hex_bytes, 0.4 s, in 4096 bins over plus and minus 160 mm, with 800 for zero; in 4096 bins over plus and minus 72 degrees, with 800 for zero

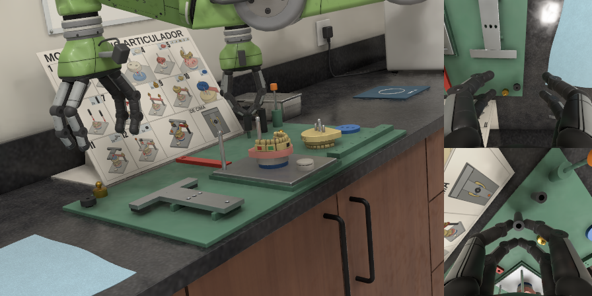R 22 249 1275, 0 100 0, 100 0 5, 13, tips 18 -13 146, 18 16 147, -18 5 146, -18 -6 146. L -213 183 896, 0 100 0, -67 0 -74, 80, tips 18 48 147, 18 -48 147, -18 -48 147, -18 48 146. Base. Camera 327, -3 25 97, 99 13 0

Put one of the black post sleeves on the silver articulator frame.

4FB72E6627FF7F4800FFF8008008008008008008008008008008008008008008008008008005C6800800800800800800800800800800800800800800800
